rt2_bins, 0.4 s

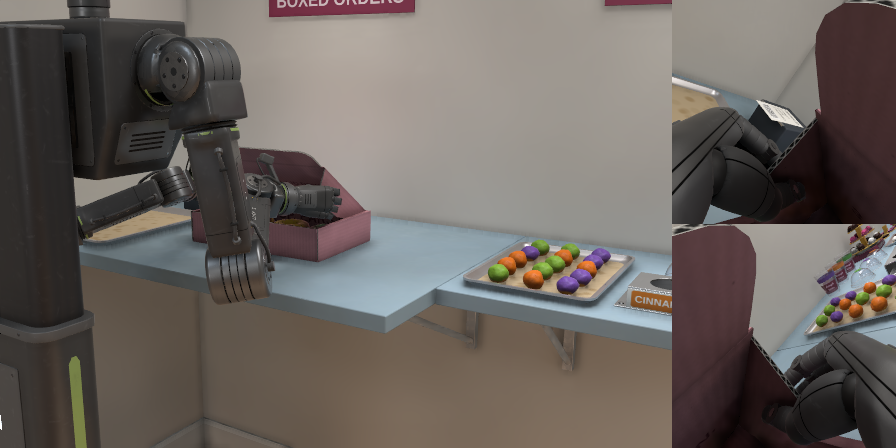R 518 -136 974, 94 26 -23, 27 -96 4, 0, tips 15 34 104, 18 46 103, 3 44 106, -11 40 102, -23 42 91. L 512 173 975, 95 -22 -22, -23 -97 -4, 0, tips 14 -34 104, 17 -45 106, 5 -44 106, -11 -40 102, -23 -39 91. Base. Camera -760 -1003 1262, 81 54 -22, 55 -83 0

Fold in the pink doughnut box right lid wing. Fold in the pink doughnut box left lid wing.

0 121 123 129 128 127 126 238 128 120 130 129 134 129 127 134 129 128 132 128 128 131 128 128 128 128 128 128 128 255 127 128 128 128 127 129 128 128 128 128 128 128 128 128 128 128 128 128
